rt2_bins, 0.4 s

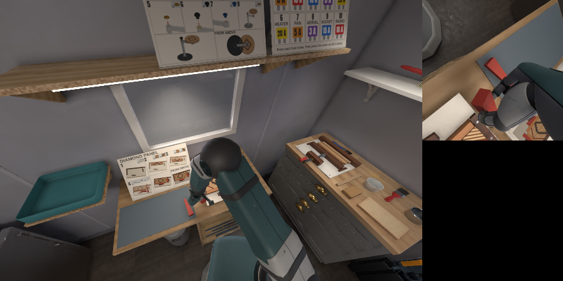R 350 320 115, 53 -29 -80, -47 69 -56, 12, tips 16 28 124, 15 66 125, 7 45 63. Base. Camera 20 191 942, 69 15 -70, 21 -98 0

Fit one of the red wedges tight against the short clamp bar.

0 173 73 141 86 165 127 255 128 128 128 128 128 128 128 128 128 128 128 128
